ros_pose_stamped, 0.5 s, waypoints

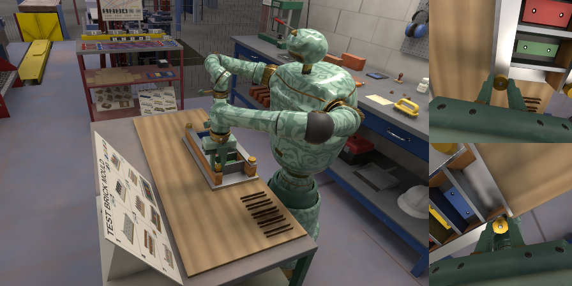R 410 -169 963, 0 0 -100, -30 -95 0, 27. L 556 155 963, 0 1 -100, -99 11 0, 27. Base. Camera 899 853 1564, -35 -76 -54, -92 39 5
right_pose: {position: {x: 0.4104, y: -0.1693, z: 0.9630}, orientation: {x: 0.989, y: -0.150, z: -0.002, w: 0.000}}
right_gripper: {position: 0.0270}
left_pose: {position: {x: 0.5556, y: 0.1546, z: 0.9626}, orientation: {x: -0.668, y: 0.745, z: 0.002, w: 0.004}}
left_gripper: {position: 0.0270}
base: {forward: 0.0000, left: 0.0000, turn_left: 0.000}

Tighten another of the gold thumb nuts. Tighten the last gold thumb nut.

right_pose: {position: {x: 0.4121, y: -0.1689, z: 0.9624}, orientation: {x: 0.777, y: -0.630, z: -0.002, w: -0.001}}
right_gripper: {position: 0.0171}
left_pose: {position: {x: 0.5557, y: 0.1534, z: 0.9629}, orientation: {x: -0.175, y: 0.984, z: 0.001, w: -0.001}}
left_gripper: {position: 0.0171}
base: {forward: -0.0001, left: -0.0001, turn_left: 0.000}
